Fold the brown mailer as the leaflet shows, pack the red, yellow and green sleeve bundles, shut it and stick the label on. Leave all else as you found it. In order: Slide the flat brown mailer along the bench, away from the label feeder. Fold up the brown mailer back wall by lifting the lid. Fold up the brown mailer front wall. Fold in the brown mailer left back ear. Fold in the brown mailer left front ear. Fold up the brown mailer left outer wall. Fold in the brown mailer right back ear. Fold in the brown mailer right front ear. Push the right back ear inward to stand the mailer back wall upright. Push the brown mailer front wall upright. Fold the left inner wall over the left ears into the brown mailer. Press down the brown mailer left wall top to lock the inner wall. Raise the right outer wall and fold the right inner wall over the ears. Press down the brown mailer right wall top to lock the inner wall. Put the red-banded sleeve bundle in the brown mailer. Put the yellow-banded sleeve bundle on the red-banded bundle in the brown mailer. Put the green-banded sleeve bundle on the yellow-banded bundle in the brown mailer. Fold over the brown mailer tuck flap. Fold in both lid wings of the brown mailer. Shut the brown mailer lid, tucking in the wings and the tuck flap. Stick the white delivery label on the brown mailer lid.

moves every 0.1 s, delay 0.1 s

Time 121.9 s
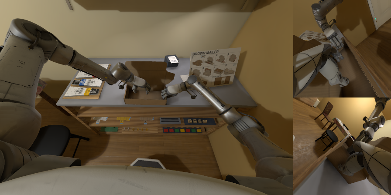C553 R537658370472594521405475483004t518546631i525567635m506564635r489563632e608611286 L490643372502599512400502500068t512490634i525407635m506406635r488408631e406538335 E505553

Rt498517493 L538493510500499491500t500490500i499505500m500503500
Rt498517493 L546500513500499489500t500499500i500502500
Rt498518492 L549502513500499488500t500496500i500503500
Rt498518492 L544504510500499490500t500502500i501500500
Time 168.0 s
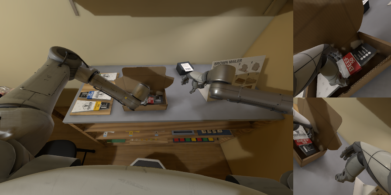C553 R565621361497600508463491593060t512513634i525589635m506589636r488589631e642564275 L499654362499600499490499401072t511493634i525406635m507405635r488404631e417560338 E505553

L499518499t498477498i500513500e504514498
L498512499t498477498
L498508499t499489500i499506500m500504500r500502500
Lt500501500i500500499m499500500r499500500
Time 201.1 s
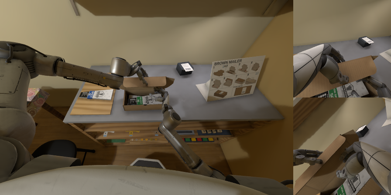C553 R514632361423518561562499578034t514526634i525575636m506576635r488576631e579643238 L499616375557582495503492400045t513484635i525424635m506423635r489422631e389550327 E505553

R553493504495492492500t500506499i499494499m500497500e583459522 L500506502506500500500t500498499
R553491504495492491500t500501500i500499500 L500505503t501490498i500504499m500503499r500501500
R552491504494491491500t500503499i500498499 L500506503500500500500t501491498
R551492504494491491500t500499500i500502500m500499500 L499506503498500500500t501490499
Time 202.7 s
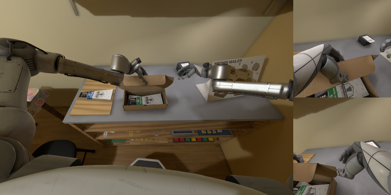C553 R556616384425566504507502600028t515529634i524572635m506573635r488574631e637552287 L499617378558580486502481402041t513481634i524425635m507423635r488422631e391546327 E505553

R499500498 L500489502t500499500
L500486502503499501500e502491501
L498483502509499501500t501496499e496496498
L494481501512500500500e490504494
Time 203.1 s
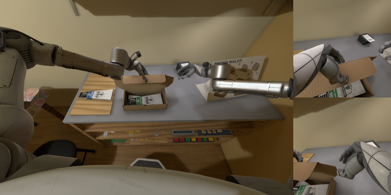C553 R556616384426567504507502600028t515529634i524572635m506573635r488574631e637552288 L499612379558580483503477403046t513483634i524422635m507421635r488419631e392540328 E505553

L487481500513499499500e482510489
L471484501511498497500t500499500e473508481
L456486501508497495500t500499500m500502500r500502500e464505472
L448489501506497494500t501496501i500503501m500505500r500505500e460504466
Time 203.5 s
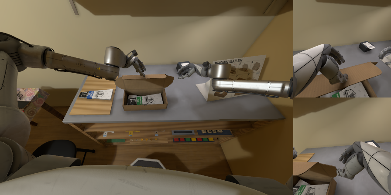C553 R556615384426567504507502600028t515529634i524572635m506573635r488574631e637551287 L492604381559581498505494400042t514480633i524422635m507421635r488419631e384541323 E505553

L446492501504497494500e462502464
L445495502503498495500t501496501i500504500m500504500r500505500e467500464
L446499502502498495500t501496500e471499465
L446501501501498495500t501496500i500502500
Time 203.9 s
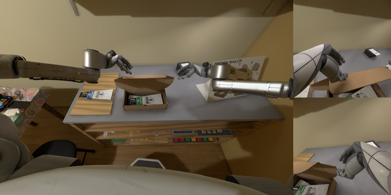C553 R556616384426567504507502600028t515529634i524572635m506573635r488574631e637552288 L470601383565576506509500400034t514476634i524425636m507426635r488424631e367542307 E505553

L447502501500498496500t500494499i500505500m500502500r500501500
L448503500500497496500t500499500i500501500m500501500
L453506499500497496500t500498500i500501500
L467515494500497496500t500501500i500498500
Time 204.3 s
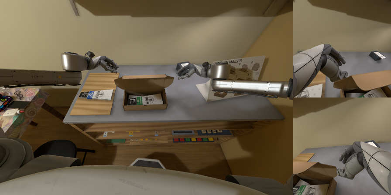C553 R556616385426567504507502600028t515529634i524572635m506573635r488574631e637552288 L448602384570571508512500401026t515471634i524429635m507428635r488426631e357541293 E505553

L482525490500496497500
L493530487500496497500
L499528487500496497500
L500517492
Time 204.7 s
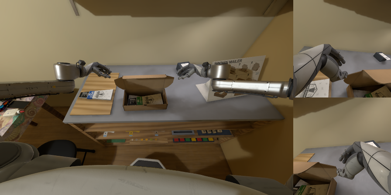C553 R556616385426567504507502600028t515529634i524572635m506573635r488574631e637552288 L438611381572568512517499402028t515471634i524428635m507428635r488426631e353550284 E505553

L501505497500499500500
hold
L501499499
hold
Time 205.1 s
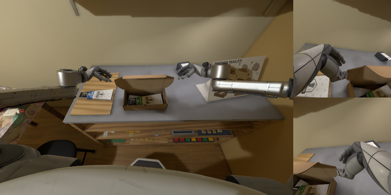C553 R556616385426567504507502600028t515529634i524572635m506573635r488574631e637552288 L438616379573567514520499402028t515472634i524427635m507428635r488427631e352556283 E505553

hold
R499499498 L500499498
R499499498 L499499498
hold
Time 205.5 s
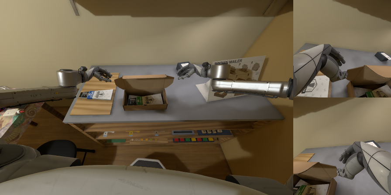C553 R556616384426567504507502600028t515529634i524572635m506573635r488574631e637552288 L438616379573567514520499402028t515472634i524427635m507428635r488427631e352556283 E505553

hold
hold
R489505499t500502500i500497500m500496500r500496500 L512505499t500498500i500504500m500503500r500504500
R478510499501499500500t501504500i500496500m500495500r500495500 L523511500t501496500i500505500m500505500r500505500e509516516
R473512499i500496500m500495500r500495500 L526513501501499500500i500505500r500505500e510520516
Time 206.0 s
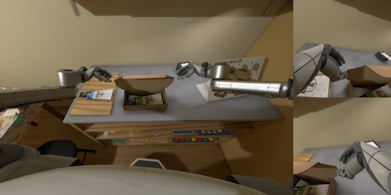C553 R552617385426567504507501600025t515530634i524571635m506571635r488572631e636556290 L441617379573567514520499402025t515471634i524429636m507429635r488428631e354559285 E505553

R475512499501501500500t500503500i500495500m500495500r500495500 L524511501501498500500t500497501i500505500m500505500r500505500
R482508498501502500500t500503500i500496500m500495500r500495500 L517507499500497500500t500497501i500505500m500505500r500505500
R490504497500504500500i500495500m500495500r500495500 L510503498500496500500t500497500i500505500m500505500r500505500
R494501497500505500500t500503501i500495500m500495500r500495500 L506502498501495500500t501495500i500505500m500505500r500505500
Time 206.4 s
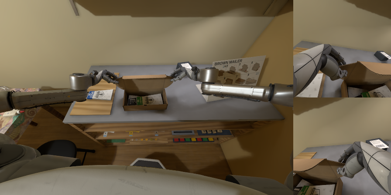C553 R544622384426567505507500600016t516533634i524566635m506565636r488566632e633563291 L449622380572567516522499403016t516467635i524435636m507435635r488434631e356564288 E505553

R494501497500505500500t500503501i500495500 L505502498500494500500t501494500
R496502498500507500500t501504500 L505501498500492500500
R497501498501510500500t500502500i500499500 L504501498500490500500t500498499i500502499
R498501496500513501500t501507498i500497499m500498499e498520495 L504500496500487500500t500498500i501500500
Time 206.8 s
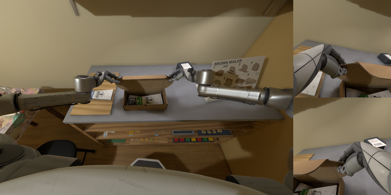C553 R541623384427567511516501599007t516537635i524560635m506560636r488561632e633568291 L451623380571567523531499405005t517461635i524440636m507440635r488438632e358569289 E505553

R499500495500516501500t501511497i499494498m500496499r500493500e496519497 L503499496500484500500
R499500495500517500500t501513495i499493497m500495498r500497499 L503499496500483500500t500498500
R499499495500518500500t501511496i499496498r500496498 L503500495500483500500t500494498i499503499m500502499r500503499
R498499494500518500500t501510497i500499500m500497499r501495498 L503500494500483501500t501492497i499505498
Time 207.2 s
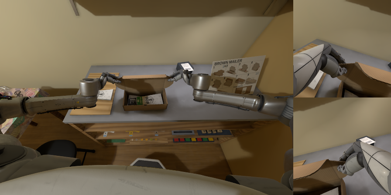C553 R541623384431567527537501593001t517540634i524555634m506558635r488561633e632576288 L451623380564567538551499414005t517461635i525440636m507440635r488437632e360575291 E505553

R498499493500518500500t501509497r501496498 L504499494500483501500t500494498i499503499
R498499492500518500500t501510497 L505499493500483500500i500501500m500502500e521533508
R497499492500518500500t501509498r500495498 L505499493500483500500e524540505
R496499492500517500500t500507498i501500500r500496498 L505499493500483500500t500495499i500501500e528541505
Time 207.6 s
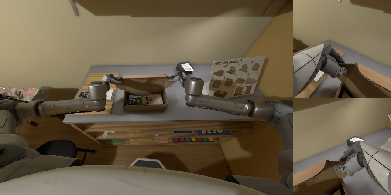C553 R541623382441567545560500580001t517540634i524555634m507558635r489563632e627584289 L452623378552567552571500429002t517460634i524443634m507440635r488436632e366585293 E505553

R495499493500517500500t500505498i500501500m500498499 L505500493500484500500t500496499e531541504
R495499493500516500500t500504499i500502501e476522509 L506500494500484500500t500497499i500499500r500504499e533540503
R494499493500516500500t500502499r500497499e472529505 L507499494500485500500e536538503
R493499492500515500500t500503499e468533503 L508499493501486500500t500498499m500501499e537535501
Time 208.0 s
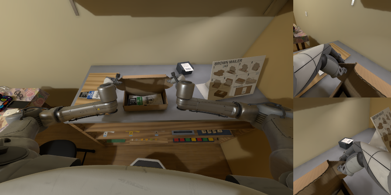C553 R540623380454567558578500562002t517540634i524557634m507559635r489563632e619592292 L453623376539567563585499448002t517460634i524444635m507441636r488436633e378602294 E505553

R492499492500515500500e466533502 L508499493501487500500i500499501e537532501
R490499492500513499500e464532501 L510500494500490500500t500499500e534526502
R488500492500510499500t500502500e465529499 L512500495500493500500t500497500i500501500m499502499e529519502
R487500493500506500500t500502500i500499500m499497499r500497499e472521499 L512499495500496500500t500497499e524514501
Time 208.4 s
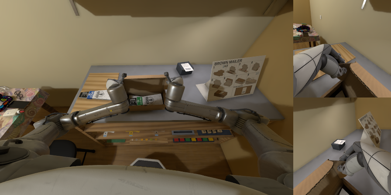C553 R538623377467567567590500544002t517541633i524558635m507559636r489563632e606606292 L455623374527567569593499464002t517459634i525442635m507440635r488437632e392615294 E505553

R487500495t500502500i500498499m499496498e480514500 L512499496e520512500
R487500497i500498499m500498499e484511499 L512499498t500500499i500502499r500502499e517510500
R488501497501500500500t499500500i500498499e485511497 L511500499502500500500t500501501e515510498
R492503494505499500500e489516488 L509503494506501501500t500499500e511513488
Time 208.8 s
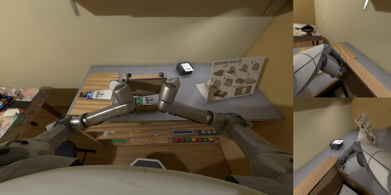C553 R533623375471567569592500539002t517542634i525561636m507558635r489560631e596615291 L460623372524567570595499468002t517458633i525438636m506441635r488440631e402622293 E505553

R495506488510499500500t500499500m500500501e494521478 L506506488510501501500t500496499i499507498m500502500e506518477
R497509484513499501500t500499500e498524470 L504509484513501501500t500497499e502519468
R498511483515498501500e500523466 L504511483515502501500t500499500i498507498m500501500e500519464
R499513483516497500500i499495498e505518468 L504513483516503501500e499517462
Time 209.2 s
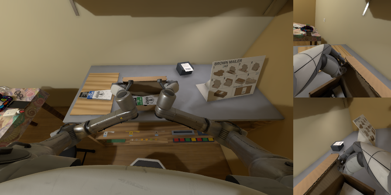C553 R532624372471558576592496538004t517540634i526563637m507558636r489560631e595622283 L461624369523558578595505469002t517457634i526436637m506442635r488441631e403628285 E505553

R499515484516497500500m500499499e505516468 L503515484516503501500t500501500i498507498m501500500e497514463
R499516485516496500500i499495499e503515467 L502516485515503501500i499506498
R499517486516496499500e503514466 L502517485515504502500
R500518486516496499500t500502499i499494498e503512468 L501517486516505503500r500499500
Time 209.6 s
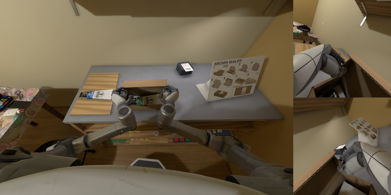C553 R532629366469539587591487538004t517540634i526563636m507558635r489560631e596629269 L461629363524540589594513469004t517459634i525436637m507441635r488441631e401633270 E505553

R501518487515495499500i499495498e502510471 L500518487515505503500
R501516490513495498500t500501500e500508474 L499515490513505502500m499500500e491499488
R501512493510496498500i500501500m500503500r500501500e494510474 L499511493510504502500e501505479
R501507496t500499501i500502500e493508482 L499506496t499506501i501494501m500494501r500494501e504506482
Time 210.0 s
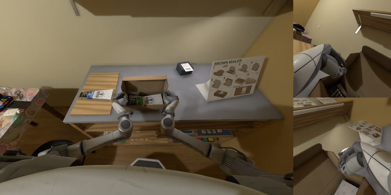C553 R533635361465520591589476539000t517542633i525558635m507558635r489560631e597634256 L461636358529520594591524467002t517459634i525441635m507441635r488440631e396632264 E505553

R500503497502499500500m500502500e497503493 L499502497t497516501i501483501m500483501r500486501e502503491
R500500499 Lt496522500i500478500m500479499r501482500
L499499499i500481500m500486499
L499499498m500489499r500489499
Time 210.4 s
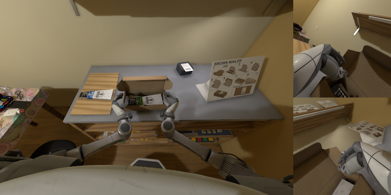C553 R533637360463516592588474540004t517541634i525560635m507560635r489561631e595636252 L461637357530517594591526466029t515472635i525427636m506427636r488427632e397634259 E505553

L498499496i500496500r500493500
L496498489m500496500
L493497483
L490496481500502501500
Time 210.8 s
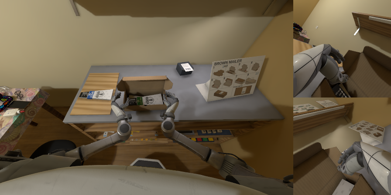C553 R533637360463516592588474540004t517541634i525560635m507560635r489561631e595636251 L460637355530517594591526466049t513482634i525417636m506416635r489416631e395634257 E505553

L486494483499504503500
L477491488497508505500
L470487493495512507500
L470483496494514509500
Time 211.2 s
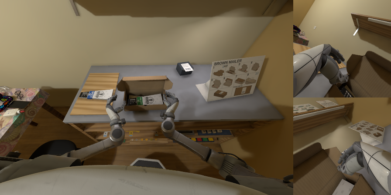C553 R533637360463516592588474540004t517541634i525560635m507560635r489561631e595636252 L453635349535521591587529460049t513482634i525417636m506416635r489416631e385628251 E505553

L476478500495515510500
L486472504495515510500e464460498
L496467508496515510500e476471495
L502464509497515510500e482475499
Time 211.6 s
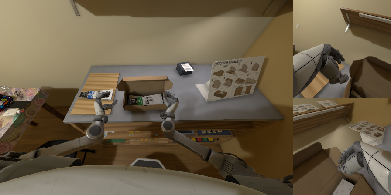C553 R533637360463516592588474540004t517541634i525560635m507560635r489561631e595636252 L444626349550534579571536439049t513482634i525417636m506416635r489416631e365609250 E505553

L505464510497515510500e481470510
L508468509496514509500e481464521
L513473508495514508500e484463528
L524481506493514507500e491470535
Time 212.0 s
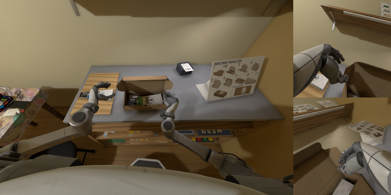C553 R533637360463516592588474540004t517541634i525560635m507560635r489561631e595636252 L446613352561546564550540423049t513482634i525416636m506416635r489416631e356596254 E505553

L536489503491514505500e500480541
L545497501489513504500e509490546
L551503499487513504500e516497550
L554506498487513504500e521499553
